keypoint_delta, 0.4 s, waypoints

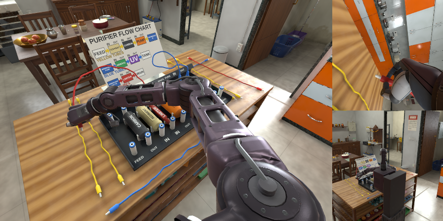R -332 452 371, -49 81 33, -79 -24 -56, 3, tips 14 28 90, 16 48 91, 5 38 52, -9 36 47, -18 35 43. Base. Head -41 46. Camera 617, 0 72 70, 100 0 0

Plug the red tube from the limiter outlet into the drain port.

R566520536458445537470454535t503520489i504482487m500500500r500500500l500500500 B500500500
